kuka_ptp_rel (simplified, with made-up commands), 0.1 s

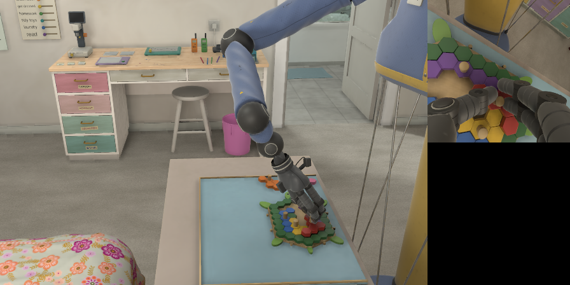R joints 57 32 -94 105 -71 -1 60, 441 -17 67, -46 26 -85, -6 95 32, 2, tips 0 -13 176, 15 7 177, -15 17 178. Torso joints 869. Camera 1095 912 833, -31 -85 -43, -94 35 -1

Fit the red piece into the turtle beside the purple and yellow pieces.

PTP_REL {A1 -0.11, A2 -0.09, A3 -0.04, A4 -0.18, A5 0.07, A6 -0.07, A7 -0.11}
GRIP(0.3)
